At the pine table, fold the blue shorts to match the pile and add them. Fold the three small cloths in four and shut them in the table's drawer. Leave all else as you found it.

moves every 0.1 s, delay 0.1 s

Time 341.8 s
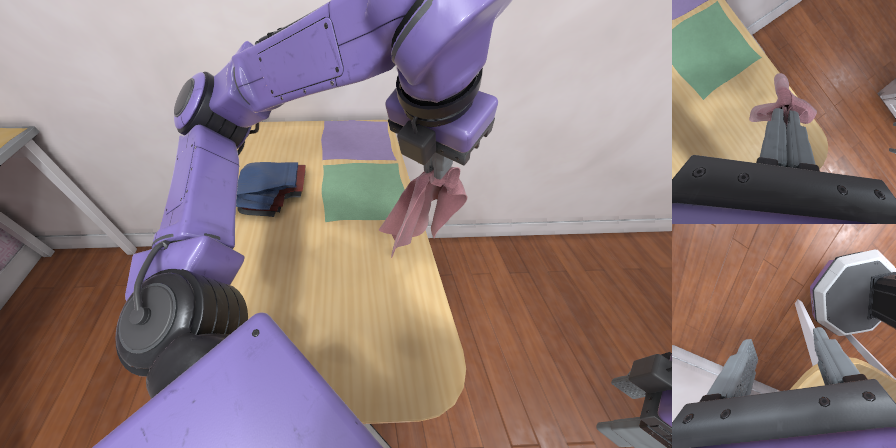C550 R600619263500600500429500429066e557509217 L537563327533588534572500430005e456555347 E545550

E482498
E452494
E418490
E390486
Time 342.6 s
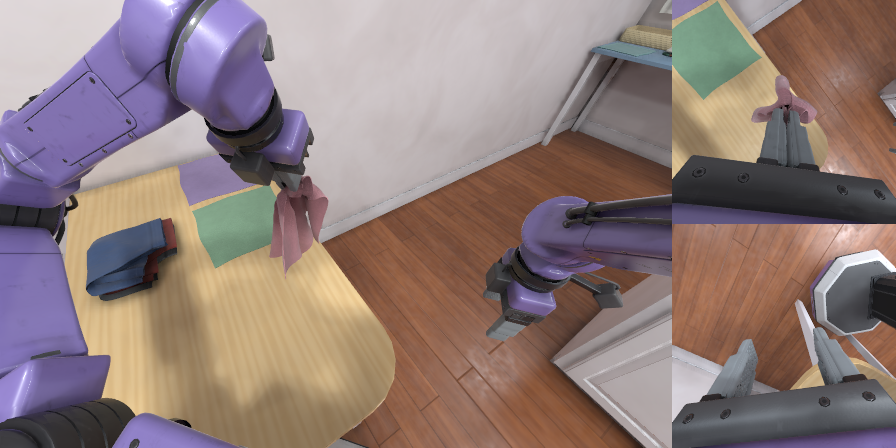C546 R567621310500600500479500402066e556510248 L480565329510588546598500480005e401557303 E513546

hold
hold
hold
hold
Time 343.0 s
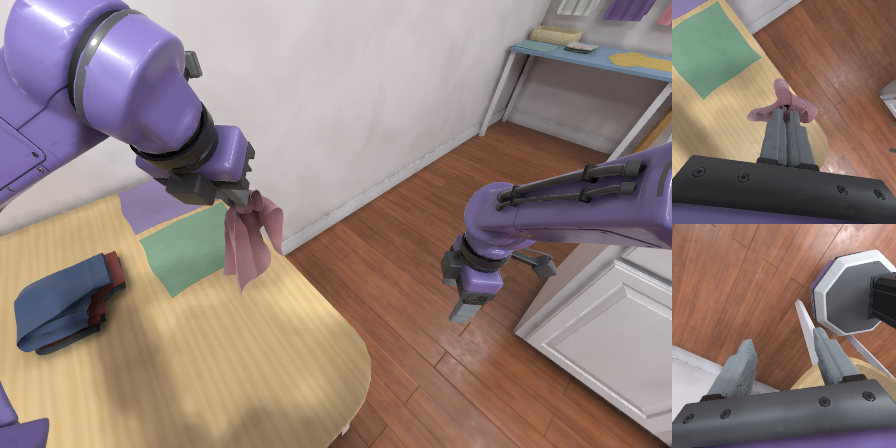C545 R557621318500600500491500400066e553511254 L467565325504588547600500492005e392557290 E505545

hold
hold
hold
hold
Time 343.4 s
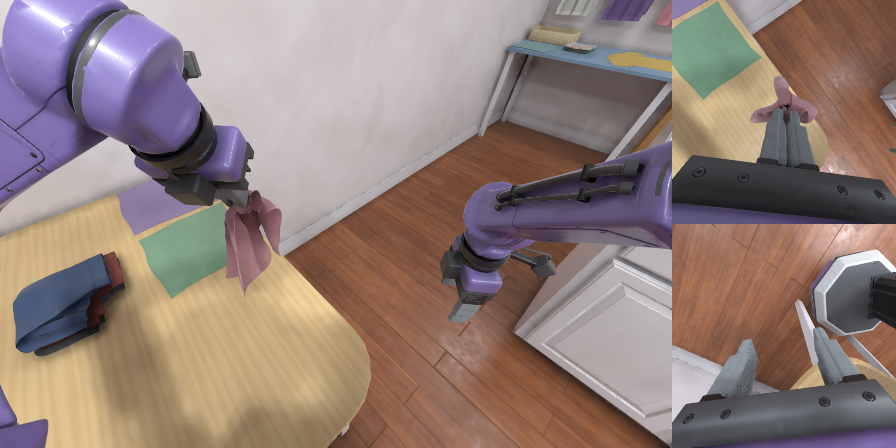C545 R557621318500600500492500400066e553511255 L467565325504588547600500493005e392557289 E505545

hold
hold
B500500497
B500500489
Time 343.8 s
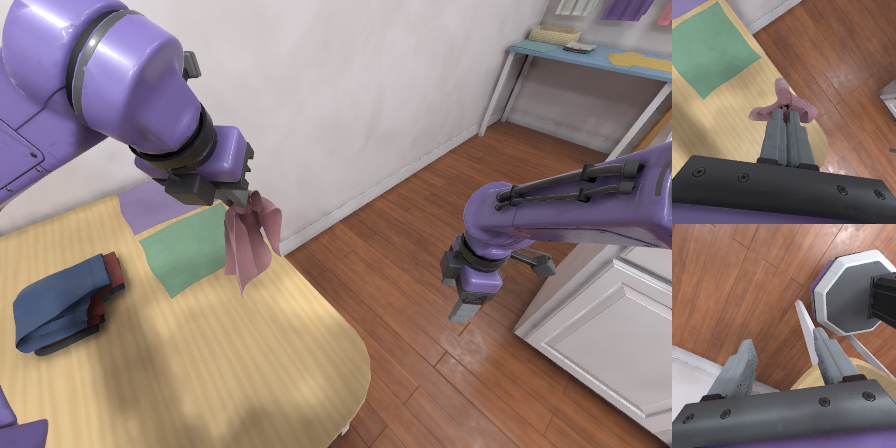C545 R557621318500600500492500400066e553511255 L467565325504588547600500493005e392557289 E505545

B500500478
B500500465
R502500499 L502500500 B500500455
L502500500500501501500 B500500445
